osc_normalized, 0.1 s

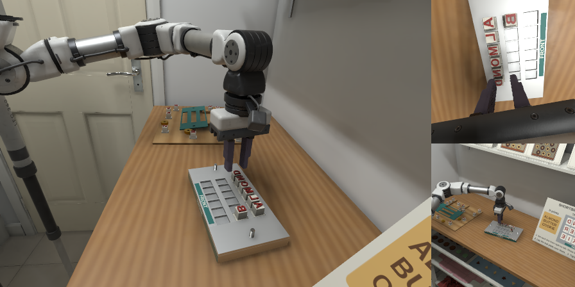R 732 -266 78, 1 1 -100, -99 -14 -1, 26. Base. Camera 571 -640 329, 26 85 -45, 96 -26 5

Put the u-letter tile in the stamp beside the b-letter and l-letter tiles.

[0.034, 0.162, 0.005, -0.001, -0.003, 0.087, 0.53, 0.000, 0.000, 0.000]
